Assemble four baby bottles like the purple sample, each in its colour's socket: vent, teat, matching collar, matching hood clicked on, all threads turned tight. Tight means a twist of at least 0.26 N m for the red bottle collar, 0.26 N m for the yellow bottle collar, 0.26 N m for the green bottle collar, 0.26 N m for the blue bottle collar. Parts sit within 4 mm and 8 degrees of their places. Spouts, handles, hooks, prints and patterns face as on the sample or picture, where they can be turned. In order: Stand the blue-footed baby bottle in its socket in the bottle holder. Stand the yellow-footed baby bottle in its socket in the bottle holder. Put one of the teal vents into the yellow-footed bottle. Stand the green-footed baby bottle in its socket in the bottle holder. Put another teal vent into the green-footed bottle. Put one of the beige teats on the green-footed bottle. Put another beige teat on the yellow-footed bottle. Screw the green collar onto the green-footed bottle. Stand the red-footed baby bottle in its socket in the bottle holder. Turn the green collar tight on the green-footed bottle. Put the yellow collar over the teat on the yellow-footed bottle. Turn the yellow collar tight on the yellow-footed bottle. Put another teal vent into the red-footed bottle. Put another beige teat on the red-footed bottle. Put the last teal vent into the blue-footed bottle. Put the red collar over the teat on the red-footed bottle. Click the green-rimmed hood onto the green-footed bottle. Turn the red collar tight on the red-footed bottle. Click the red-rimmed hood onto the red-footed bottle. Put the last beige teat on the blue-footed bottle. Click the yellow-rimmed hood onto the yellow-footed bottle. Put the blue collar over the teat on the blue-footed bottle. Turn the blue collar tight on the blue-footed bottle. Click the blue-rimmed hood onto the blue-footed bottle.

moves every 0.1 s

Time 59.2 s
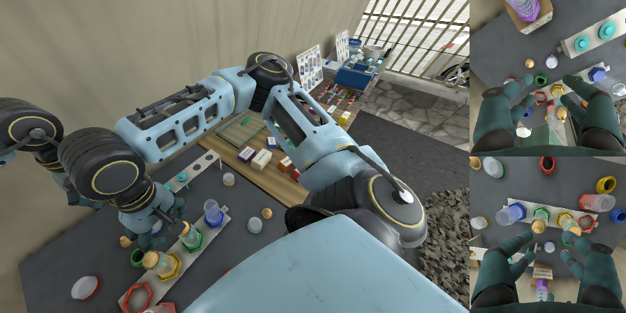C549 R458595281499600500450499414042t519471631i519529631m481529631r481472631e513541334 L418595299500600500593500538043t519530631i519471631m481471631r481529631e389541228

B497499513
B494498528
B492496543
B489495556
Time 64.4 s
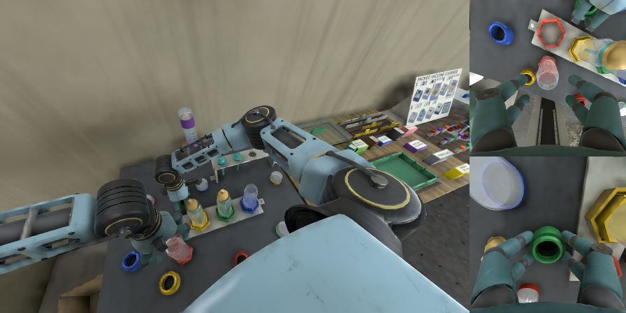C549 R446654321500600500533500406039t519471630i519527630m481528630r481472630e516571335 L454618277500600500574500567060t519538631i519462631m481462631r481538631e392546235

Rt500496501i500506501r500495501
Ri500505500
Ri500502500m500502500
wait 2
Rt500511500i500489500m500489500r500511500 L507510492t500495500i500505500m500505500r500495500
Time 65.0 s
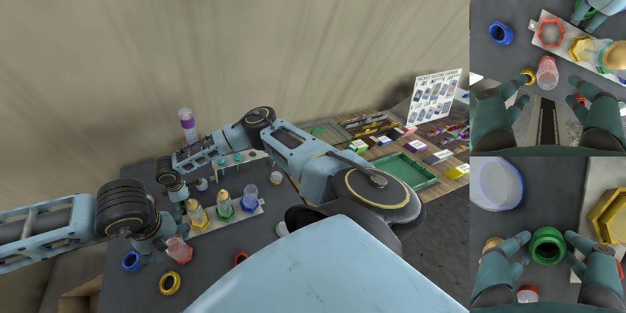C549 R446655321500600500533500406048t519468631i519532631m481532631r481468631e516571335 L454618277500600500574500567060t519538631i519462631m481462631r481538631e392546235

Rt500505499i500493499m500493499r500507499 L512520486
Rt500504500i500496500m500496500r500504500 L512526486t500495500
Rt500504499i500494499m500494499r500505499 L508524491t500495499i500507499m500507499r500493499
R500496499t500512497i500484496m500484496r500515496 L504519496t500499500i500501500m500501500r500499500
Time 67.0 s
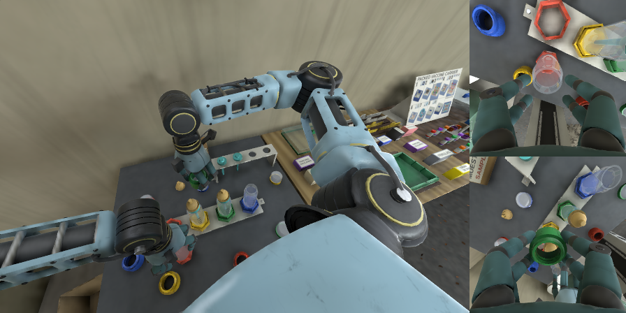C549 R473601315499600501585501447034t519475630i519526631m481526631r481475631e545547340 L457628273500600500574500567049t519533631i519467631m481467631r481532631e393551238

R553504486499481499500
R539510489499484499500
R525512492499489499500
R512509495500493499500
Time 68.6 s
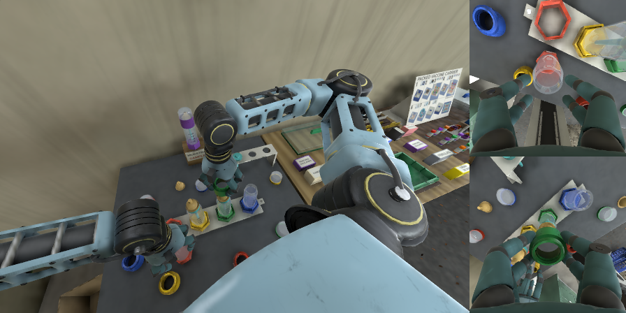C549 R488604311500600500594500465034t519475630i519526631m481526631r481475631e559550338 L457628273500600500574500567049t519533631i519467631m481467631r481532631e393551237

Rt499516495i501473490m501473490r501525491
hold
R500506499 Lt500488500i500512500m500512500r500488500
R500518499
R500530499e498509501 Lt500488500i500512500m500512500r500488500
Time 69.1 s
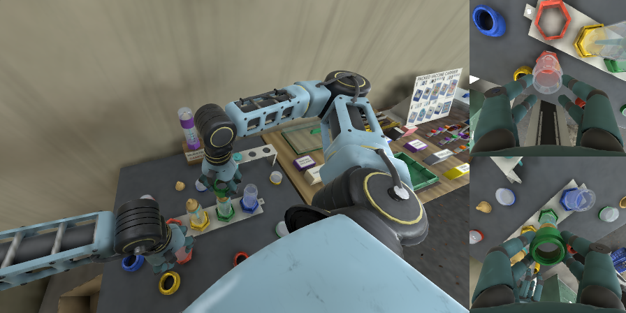C549 R488606311500600500594500465035t519475630i519526631m481526631r481475631e559551338 L457628273500600500574500567037t519526631i519473631m481475631r481525631e393551237

R500537499e497510501 Lt500499500i500502500m500502500r500498500
R500535499 L500498499t500493497i500512496m500508497r500493497e500495500
R500529499 L500495499t500487495i500523492m500516493r500484493e499494499
R500520499 L500490499500503500500t500482493i500528489m500522490r500478490
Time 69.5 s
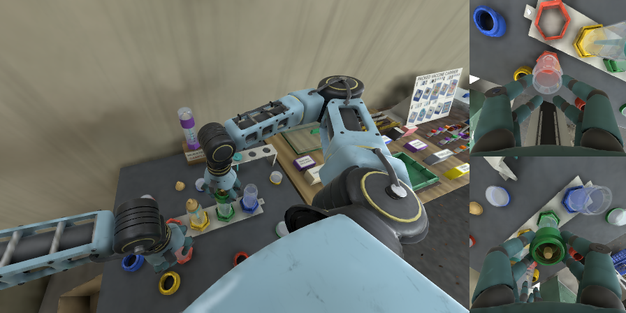C549 R488618311500600500594500465035t519475630i519526631m481526631r481475631e558553339 L457627273500600500574500567035t519525631i519474631m481488627r481512627e393551237

R501514498 L500486499500509500500t500483494m500516493r500484493
R500508499i501473490m501473490r501525491 L498481500500517500500t500481494i500529489m500510496r500491496
R500504499i501473490m501473490r501525491 L496476502500525500500m500507498r500493498
R500502499i501473490m501473490r501525491 L491475505500533500500
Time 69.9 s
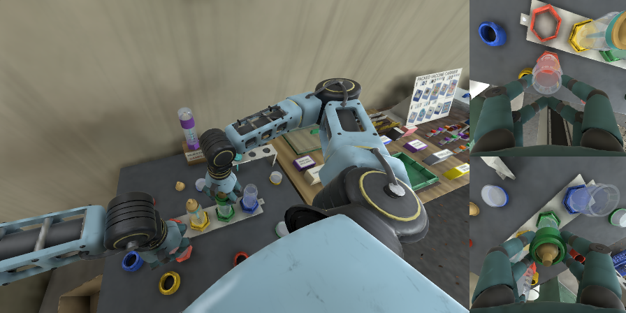C549 R488621311500600500594500465035t519475630i519526631m481526631r481475631e558555339 L456622273500600500583500555034t519524630i519474631m481494625r481506625e392548236

Ri501473490m501473490r501525491 L487475509500539500500
Ri501473490m501473490r501525491 L482478512500543500500
Ri501473490m501473490r501525491 L479482515500545500500
Ri501473490m501473490r501525491 L477486516500546500500
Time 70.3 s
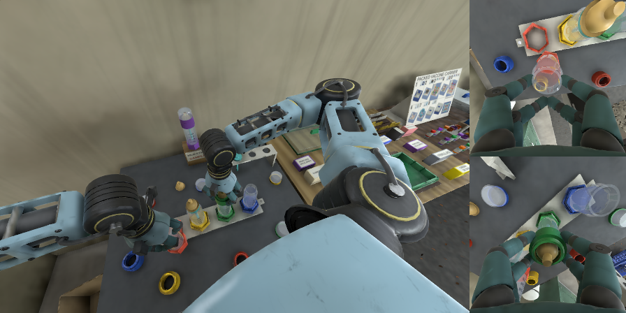C549 R488621311500600500594500465035t519475630i519526631m481526631r481475631e558555339 L451615277500600500599500514034t519524630i519474631m481494626r481506626e391545233

Ri501473490m501473490r501525491 L476490518500547500500
Ri501473490m501473490r501525491 L476493518500547500500
Ri501473490m501473490r501525491 L475496519500546500500
Ri501473490m501473490r501525491 L475498518500546500500
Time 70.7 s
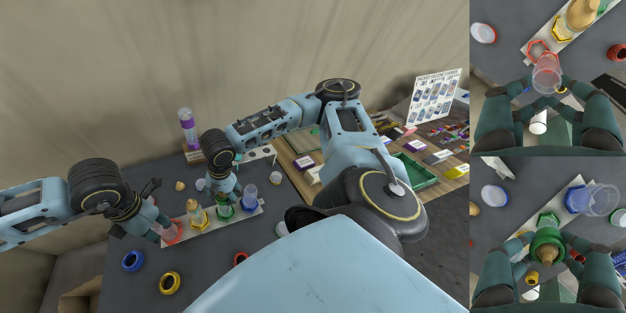C549 R488621311500600500594500465035t519475630i519526631m481526631r481475631e558555339 L443612284500600500591500458034t519524630i519474631m481494626r481506626e389546231

Ri501473490m501473490r501525491 L474501518500546500500e498503497
Ri501473490m501473490r501525491 L476505517501543500500e498502497
Ri501473490m501473490r501525491 L479508515501538500500e499505499
Ri501473490m501473490r502525491 L484509511501530500500e500506501
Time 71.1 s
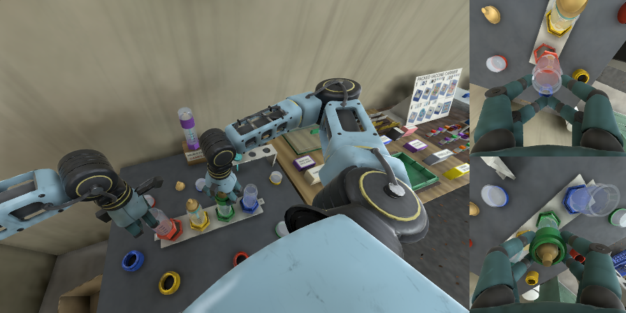C549 R488621311500600500594500465035t519475630i519526631m481526631r481475631e558555339 L436614289500600500567500425034t519524630i519474631m481494626r481506626e389547230

Ri502473490m502473490r502525491 L490509506500521500500
Ri502473490m502473490r502525491 L495507503500513500500
Ri502473490m502473490r502525491
Ri502473490m502473490r502525491
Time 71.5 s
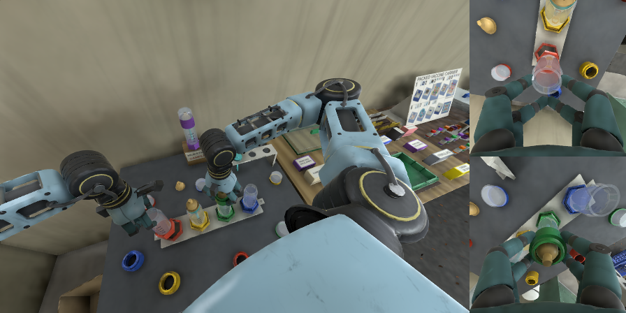C549 R488621311500600500594500465035t519475630i519526631m481526631r481475631e558555339 L434616291500600499551499414034t519524630i519474631m481494626r481506626e389549230

Ri502473490m502473490r502525491
Ri502473490m502473490r502525491
Ri502473490m502473490r502525491
R500501499500502500500i502473490m502473490r502525491 L501500499501499500500
R500502499500511500500i502473490m502473490r502525491 L504504502502499501500
R500502499500524500500i502473490m502473490r502525491 L508509505502498501500
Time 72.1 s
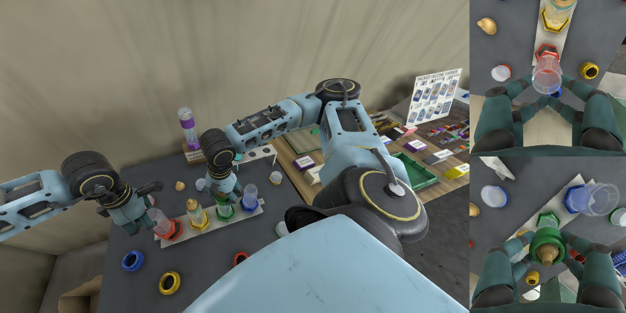C549 R488621311500600500593500463035t519475630i519526631m481526631r481475631e558555339 L434617291500600500551500414034t519524630i519474631m481494626r481506626e389549230

R500502499501542501500i502473490m502473490r502525491 L508514505
R500502499500558501500i502473490m502473490r502525491 L506517503
R500502499500569501500i502473490m502473490r502525491 L502518500
R500502499500574500500i502473490m502473490r502525491 L500518499
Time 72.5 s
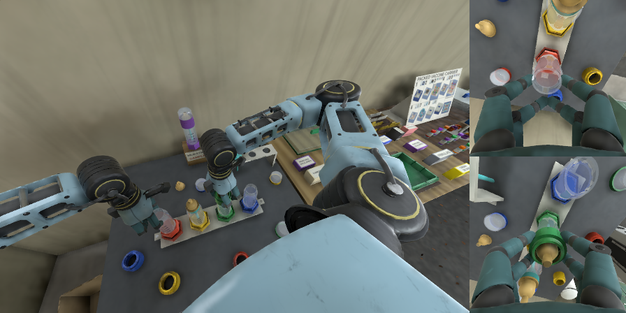C549 R488621311499600500561500421034t519475630i519526631m481526631r481475631e558556339 L436622292499600501552501415034t519524630i519474631m481494626r481506626e390551233

R500502499500576500500t499516496i502473490m502473490r502525491 L500515499
R500502499500577500500i502473490m502473490r502525491e497502500 L500511499t500482495m500507496r500493496
R500502499500577500500i502473490m502473490r502525491 L500507499
R500503499500577500500i502473490m502473490r502525491
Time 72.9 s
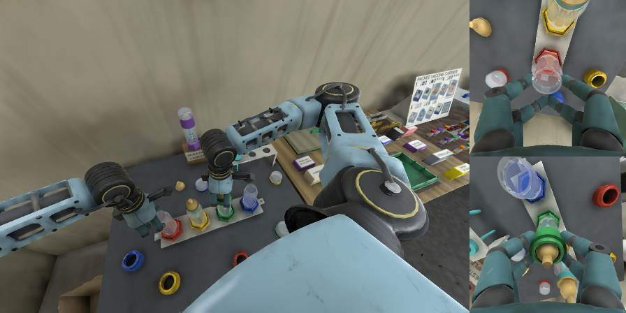C549 R488621311500600500483500401035t519475631i519526631m481526631r481475631e558557339 L436626292499600501552501415034t519524631i519474631m481494626r481506626e390553233

R500503499500576500500i502473490m502473490r502525491
R500503499500576500500i502474490m502473490r502525491
R500502499500576500500i502474490m502474490r502525491e501502501
R500502499500577501500i502474490m502474490r502525491
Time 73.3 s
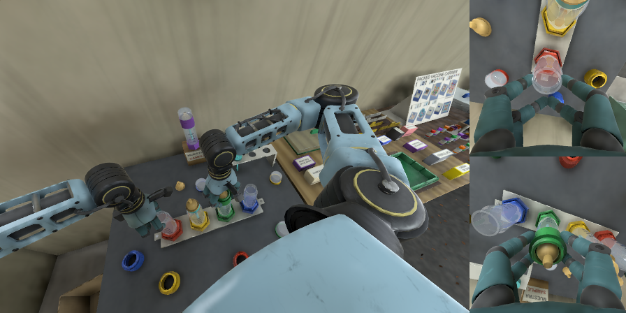C549 R488621311500600500422500437035t519475631i519526631m481526631r481474631e558558339 L436626292500600501552501415034t519524631i519474631m481494626r481506626e390553233

R500502499500577501500i502474490m502474490r502525491
R500502499499577501500i502474490m502474490r502525491
R500503499499576500500i502474490m502474490r502525491e500503500
R500503499499576500500i502474490m502474490r502525491
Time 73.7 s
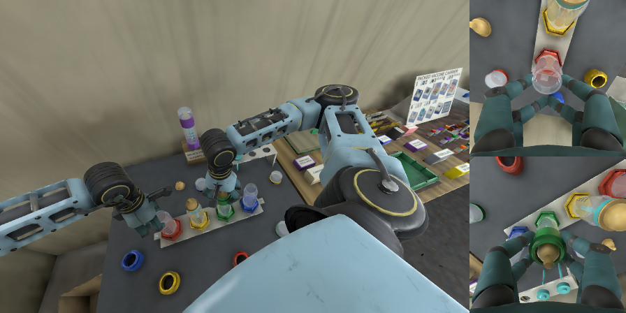C549 R488621311500600500403500526035t519475631i519526631m481526631r481474631e559558339 L436626292500600501552501415034t519524631i519474631m481494626r481506626e390553233

R500503499500576500500i502474490m502474490r502525491
R500502499500577501500i502474490m502474490r502525491
R500503499500577501500i502474490m502474490r502525491e501501500
R500503499500577501500i502474490m502474490r502525491
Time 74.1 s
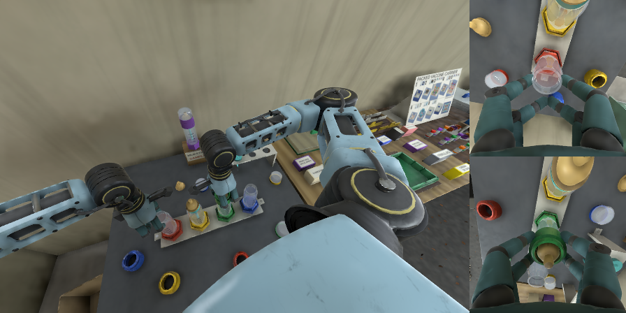C549 R488622311500600500445500583035t519475631i519526631m481526631r481474631e559560339 L436626292500600501552501415034t519524631i519474631m481494626r481506626e390553233

R500503499500576500500i502474490m502474490r502525491
R500503499500576500500i502474490m502474490r502525491
R500503499500576500500i502474490m502474490r502525491
R500503499500573500500i502474490m502474490r502525491
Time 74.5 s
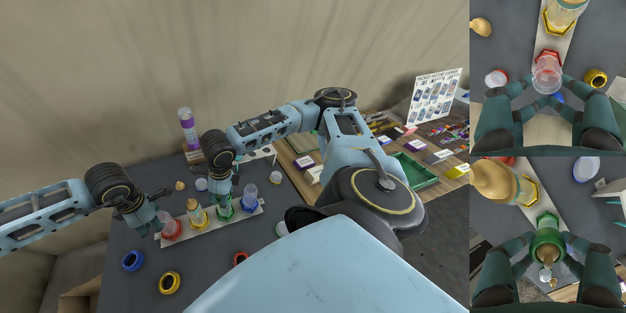C549 R488621311500600500524500597035t519475631i519526631m481526631r481475631e558560339 L436626292500600501552501415034t519524631i519474631m481494626r481506626e390553233

R500502499500555500500i502474490m502474490r502525491
R500502499500534500500i502474490m502474490r502525491
R500502499500516500500i502474490m502474490r502525491
Ri502474490m502474490r502525491
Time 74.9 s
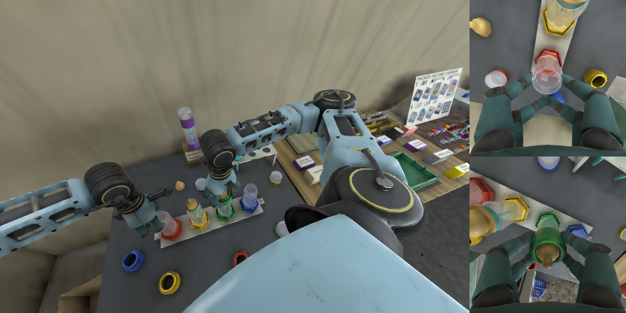C549 R488621311500600500574500568035t519475631i519526631m481526631r481475631e559561339 L436626292500600501552501415034t519524631i519474631m481494626r481506626e390553233

Ri502474490m502474490r502525491
Ri502474490m502474490r502525491
Ri502474490m502474490r502525491
Ri502474490m502474490r502525491
R500502499500499500500t500508498i501486496m501486496r501513496 L500501499t500491497i500516495m500504498r500497498
R500500499500496500500t500499500i500499500m500500501r500499500 L500502499t500501500i500501500m500499500r500499500
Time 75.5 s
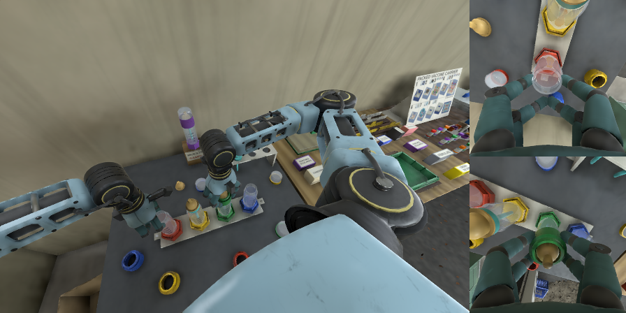C549 R488621311500600500575500566035t519475631i519526631m481526631r481474631e559561339 L436626292500600501552501415034t519524631i519474631m481494626r481506626e390553233

R500500499500489500500t500498500i500502500m500502500r500498500e498497500 Lt500502500i500498500m500498500r500502500
R500499499500479500500t500496500i500504500m500504500r500496500 Lt500504500i500496500m500496500r500504500
R500499499500465500500t500492500i500508500m500508500r500492500 L500500499t500510500i500490500m500483503r500518503
R500499499500450500500t500491500i500509500m500509500r500491500 L500496499t500517500i500485500m500474504r500526504
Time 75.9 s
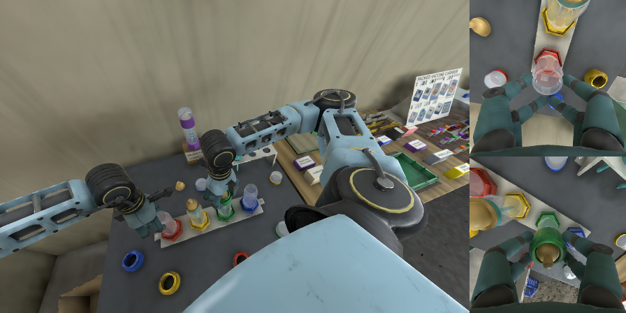C549 R488622311500600500561500579044t519470631i519530631m481530631r481470631e559561339 L436627292500600501552501415044t519530631i519470631m481488627r481512627e390554233

R500499499500439500500t500495500i500506500m500506500r500495500 L501486499t500510500i500491500m500476504r500524504
R500499499501432500500i500502500m500502500e500496501 L501473499t500503500i500497499m500483502r500517502
R500499499501430500500 L501466497500498500500i500501500m500491501r500509501
R500499499500429500500 L502466493500494500500r500505501
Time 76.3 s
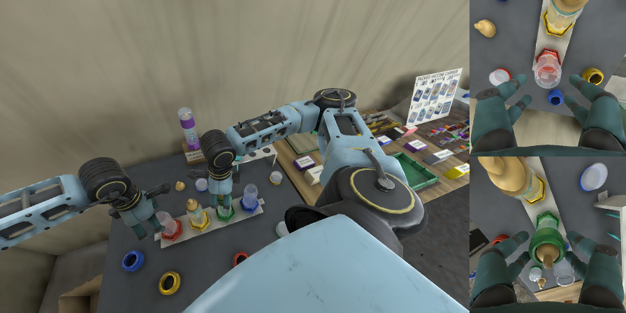C549 R488622311500600500496500600055t519465631i519536631m481535631r481465631e559560339 L436620292499600502552502415062t519539631i519461631m481465631r481535631e390551232

R501500498500429500500 L504476487500489500500m500497500
R500500499500428500500e498496500 L506488481500482500500
R500500499500428500500 L508499476500477500500r500501500
R500499499501428500500 L508507473500473500500
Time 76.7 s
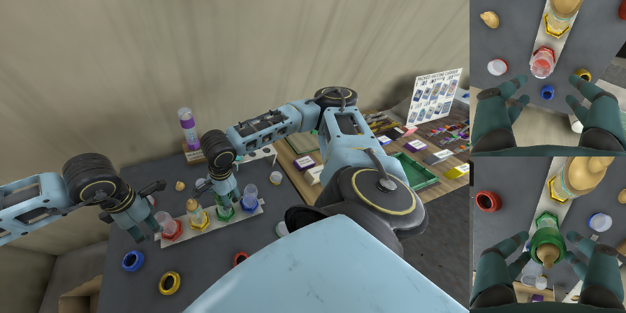C549 R488622311500600500427500568055t519465631i519535631m481535631r481465631e559559339 L438615288499600502565502424061t519539631i519462631m481462631r481538631e388548230

R500499499500428500500 L508512473500470499500
R500499499501428500500 L509515474500469499500
R500500499500429499500e497497500 L509516475500469499500e496503492
R500500499501429499500 L509517476499469499500
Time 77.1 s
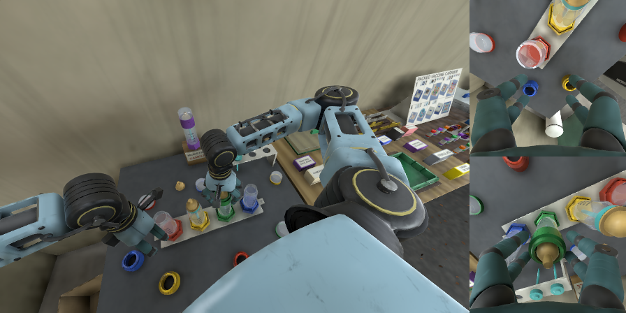C549 R488621311500600500400500496055t519465631i519535631m481535631r481465631e559558339 L440619280499600502586501450061t519539631i519462631m481462631r481538631e387549226

R500500499501429499500 L508518476499468500500
R501499499500428500500 L508519477499468499500
R501500499500428500500 L507520477500468500500
R501500499500428500500e499495500 L507520477500468500500
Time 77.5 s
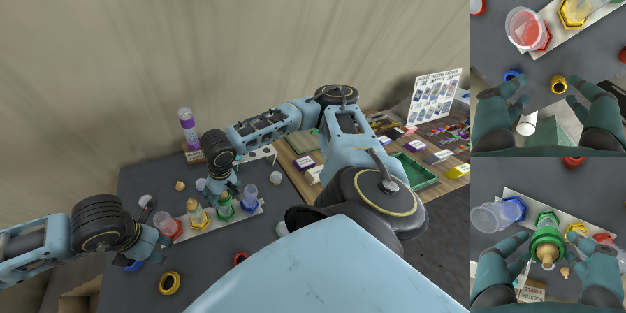C549 R488621311500600500432500427055t519465631i519535631m481535631r481465631e559558339 L443625273499600501598501483061t519539631i519462631m481462631r481538631e386551225

R500500499501428500500 L507520478500468500500
R500499499501428500500 L508520478500469499500
R500499499501429500500 L507521479500469499500
R500499498500429499500 L507521479500469499500
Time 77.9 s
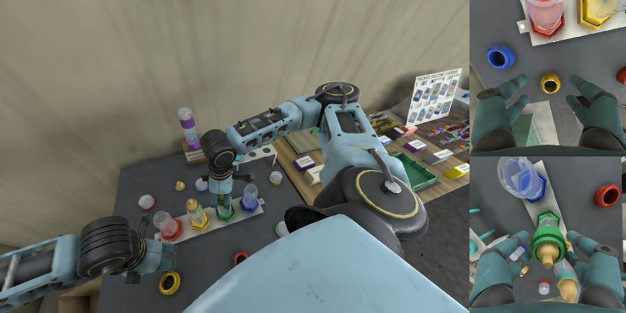C549 R488622311499600500494500400055t519465631i519535631m481535631r481465631e559557339 L445631267500600501599500513061t519539631i519462631m481462631r481538631e385556223

R500500499500429499500 L507522479500468500500
R500500499500428499500e498496502 L507522480500468500500
R501500499501428500500 L506522482500470500500
R501499499501428500500 L505521485500474500500
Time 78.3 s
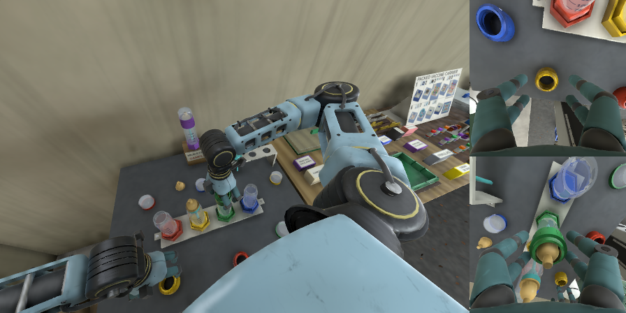C549 R488622311500600500573500432055t519465631i519535631m481535631r481465631e558556339 L447639260500600501587500550061t519539631i519462631m481462631r481538631e385562222

R500499499501428500500 L504518488500480500500
R500500499500429500500 L503514492500486500500
R500500499500440500500 L502509495500492500500
R501500499500461500500
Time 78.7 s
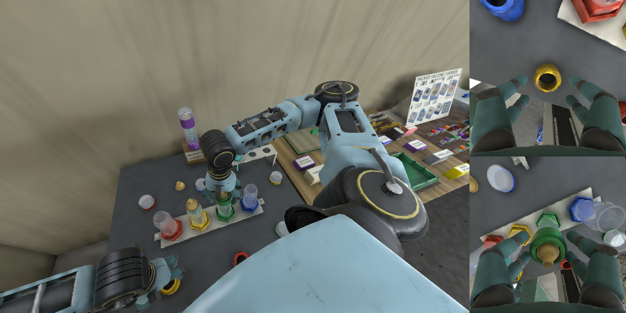C549 R488622311500600500600500502055t519465631i519535631m481535631r481465631e558556339 L448644257500600500576500565061t519539631i519462631m481462631r481538631e385566221

hold
hold
R500499499
hold
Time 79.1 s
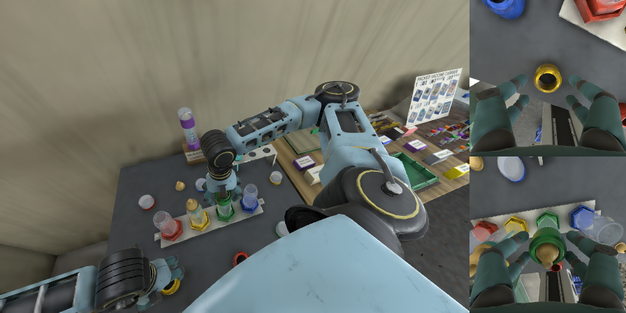C549 R488622311500600500598500519055t519465631i519535631m481535631r481465631e558556339 L448644257500600500575500566061t519539631i519462631m481462631r481538631e385566221

Rt500506500i500494500m500494500r500506500
R500500499500503500500t500512500i500488500m500488500r500512500
R500501499500508500500t500512500i500488500m500488500r500512500
R500502499500520500500t500501500i500497500m500497500r500502500e499499501
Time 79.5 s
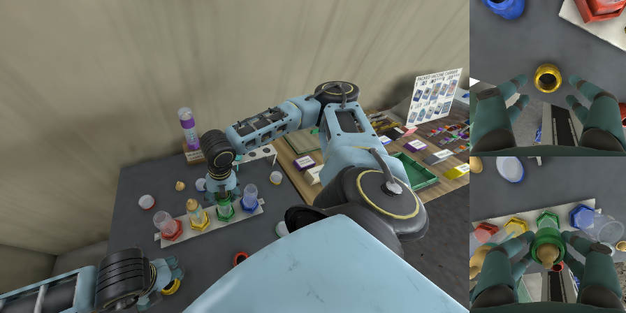C549 R488622311500600500599500514038t519474631i519528631m481528632r481473631e558556339 L448644257500600500575500566061t519539631i519462631m481462631r481538631e385566221

R500502499500534500500t500505499i500491498m500489497r500509498
R501503499500551500500t500512496i500481494m500479493r500518494
R500503499500563500500t500517494i500475491m500473490r500525491
R500503499500571500500t500516495m500475491e500501501
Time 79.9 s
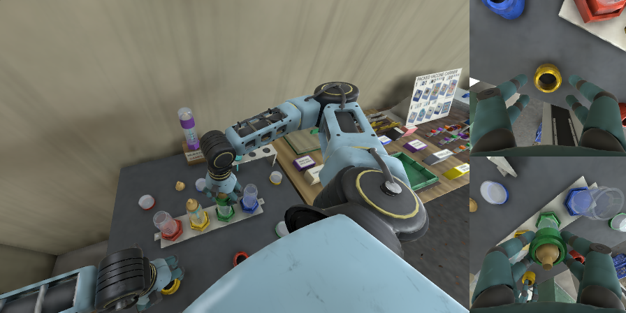C549 R488622311500600500596500471035t519475630i519526630m481527631r481474630e558557339 L448644257500600500575500566061t519539631i519462631m481462631r481538631e385566221

R500503499500575501500r500523492
R500502499500576501500t499514496
R500502499500577500500
R500502499500577500500
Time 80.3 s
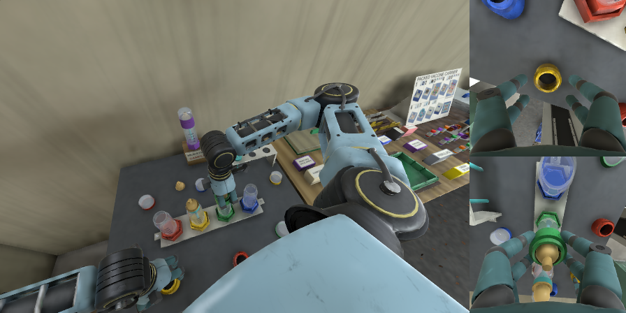C549 R488622311500600500534500406034t519475630i519526630m481526631r481474630e558557339 L448644257500600500575500566061t519539631i519462631m481462631r481538631e385566221

R500502499500577500500e498503500
R500502499500576500500
R500503499500576501500
R500503499500576501500
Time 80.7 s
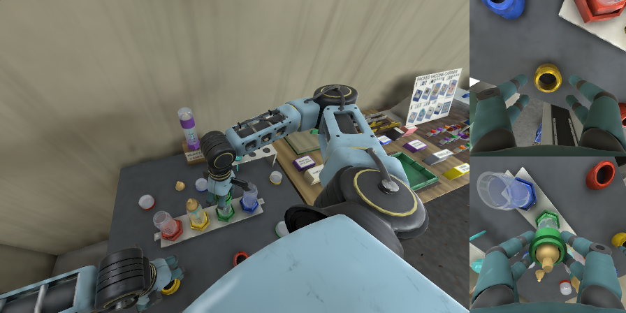C549 R488623311500600500454500411034t519475630i519525630m481526631r481474630e558558339 L448644257500600500575500566061t519539631i519462631m481462631r481538631e385566221

R500503499500576500500e501502501
R500503500500577500500 Le500498501
R500502500500577500500
R500502500500577500500
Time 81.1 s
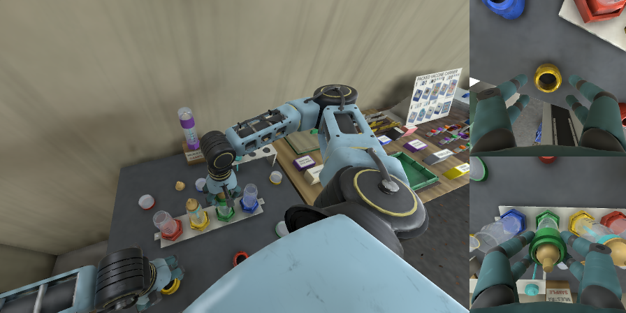C549 R488623311500600500403500474034t519474630i519525630m481526631r481474630e558558339 L448644257500600500575500566061t519539631i519462631m481462631r481538631e385566221

R500503499500576501500
R500503499500576501500
R500503499500576501500
R500502500500577501500
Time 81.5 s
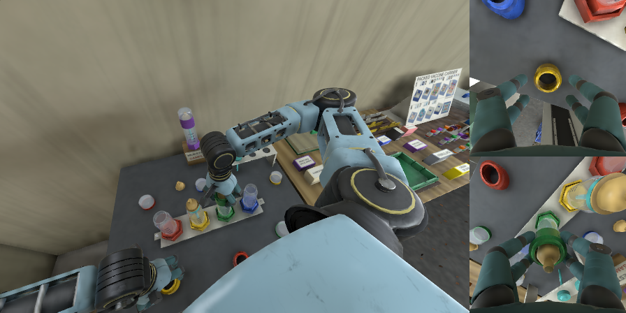C549 R488623311500600500416500554034t519474630i519525630m481526631r481474630e558560339 L448644257500600500575500566061t519539631i519462631m481462631r481538631e385566221

R500503500500577500500e499503500
R500503500500577500500
R500503500500576500500
R500503500500576501500
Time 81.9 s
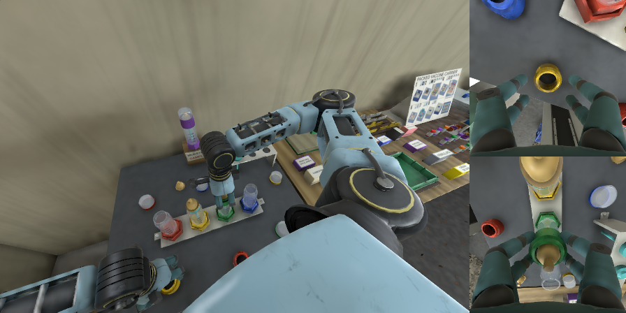C549 R488623311500600500473500596034t519474630i519525630m481526631r481474630e558561339 L448644257500600500575500566061t519539631i519462631m481462631r481538631e385566221

R500503500500576501500e502502500
R500503499500577501500
R500502499500573500500
R500502499500555500500
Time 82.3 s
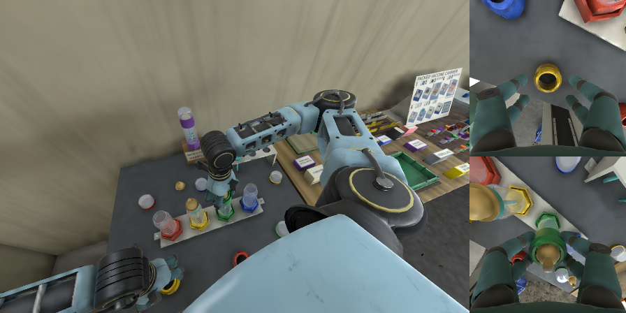C549 R488622311500600500560500580034t519475630i519525630m481526631r481474630e559561339 L448644257500600500575500566061t519539631i519462631m481462631r481538631e385565221

R500502499500534500500
R500502499500516500500
hold
hold
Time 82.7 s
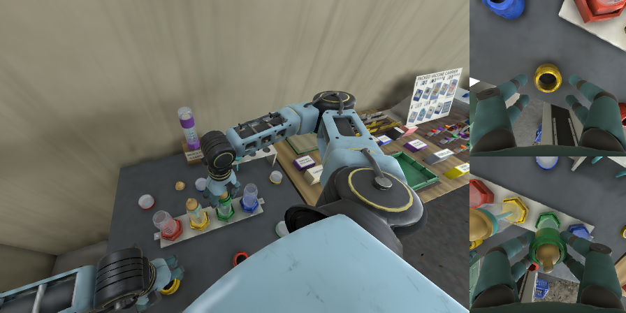C549 R488622311500600500575500566034t519475630i519525630m481526631r481474630e559562339 L448644257500600500575500566061t519539631i519462631m481462631r481538631e385565221

hold
hold
R500501499500498500500t500507498i500488497m500487497r500512497
R500500499500493500500t500501500i500501500m500501500r500501500
R500499499500484500500t500498500i500502500m500502500r500498500
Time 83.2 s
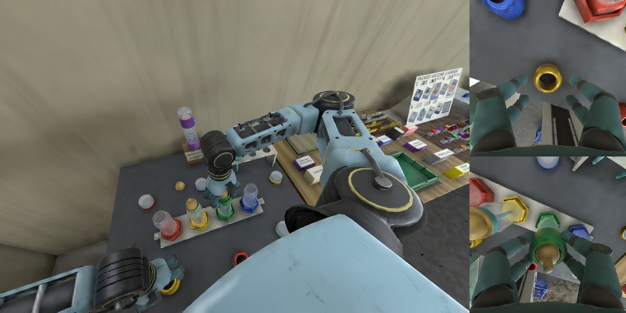C549 R488622311500600500573500569037t519474630i519527630m481528631r481473630e559562339 L448644257500600500575500566061t519539631i519462631m481462631r481538631e385565221

R500498499500473500500t500496500i500504500m500504500r500496500
R501498499501458500500t500492500i500507500m500506500r500492500
R501498499501444500500t500492500i500508500m500507500r500492500e499496500
R501499499500435500500t500495501i500505501m500505501r500495501
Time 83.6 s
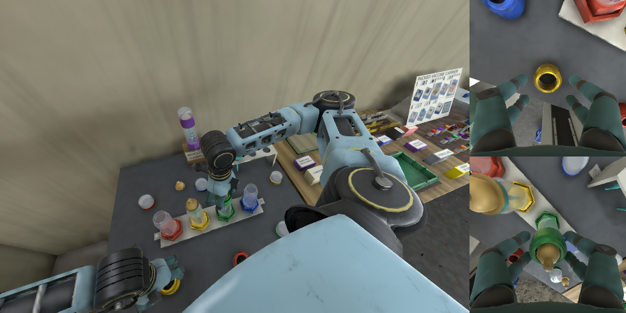C549 R488622311500600500542500591050t519467630i519533630m481533631r481467630e559561339 L448644257500600500575500566061t519539631i519462631m481462631r481538631e385565221

R500499499500431500500
R500500499500430500500m500501500
R500500499500430500500e500496501
R500500499500430500500
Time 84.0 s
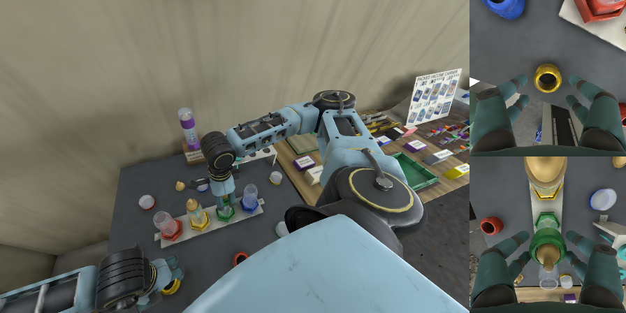C549 R488623311500600500469500595054t519465631i519535631m481536631r481465631e559561339 L448644257500600500575500566061t519539631i519462631m481462631r481538631e385566221

R500499499500429500500
R500499499500429500500
R501499499500429500500
R501500499501429500500e499497500
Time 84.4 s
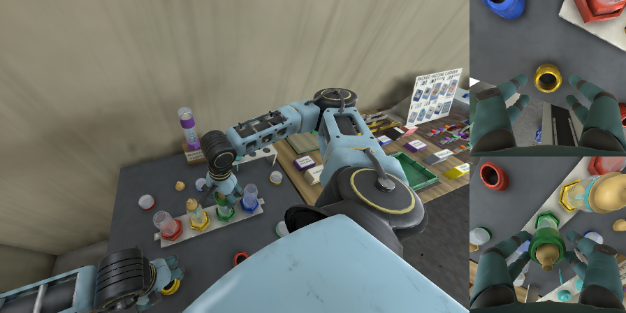C549 R488622311500600500411500546054t519465631i519535631m481536631r481465631e559560339 L448644257500600500575500566061t519539631i519462631m481462631r481538631e385566221

R501500499501429500500
R500500499501430500500
R500500499500430499500
R500499499500430499500e497496501
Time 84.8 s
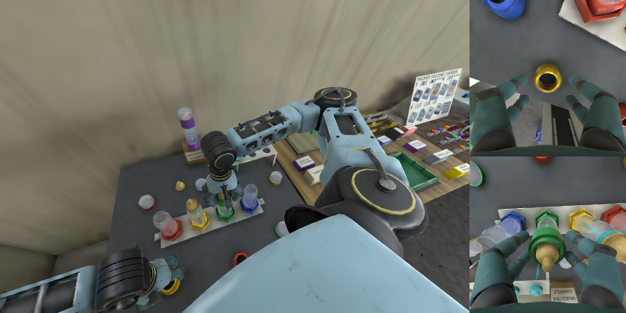C549 R488623311500600500408500462054t519465631i519535631m481536631r481465631e559559339 L448644257500600500575500566061t519539631i519462631m481462631r481538631e385566221

R500499499500429499500
R500499499500429500500
R500500499501429500500
R500500499501429500500e499496501
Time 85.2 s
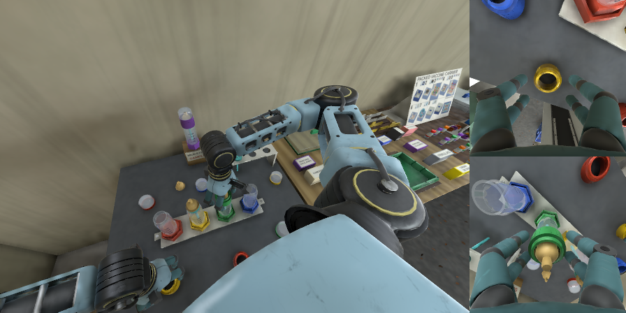C549 R488622311500600500461500408054t519465631i519535631m481536631r481465631e559558339 L448644257500600500575500566061t519539631i519462631m481462631r481538631e385566221

R501500499501433500500
R501499499500451500500
R501499499500472500500
hold
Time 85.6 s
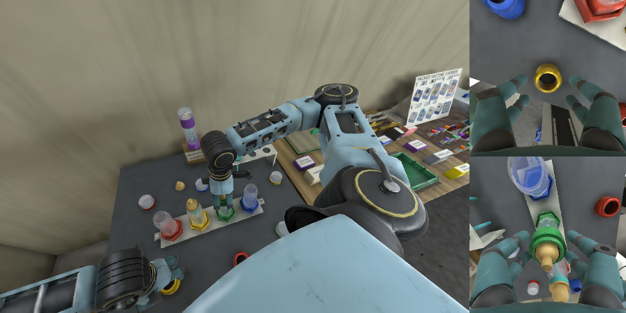C549 R488622311500600500512500401054t519465631i519535631m481536631r481465631e559557339 L448644257500600500575500566061t519539631i519462631m481462631r481538631e385566221

R500500499
hold
hold
R500500499500503500500t500512500i500488500m500488500r500512500 L500511499t500495500i500505500m500505500r500495500
R500501499500508500500 L500523500
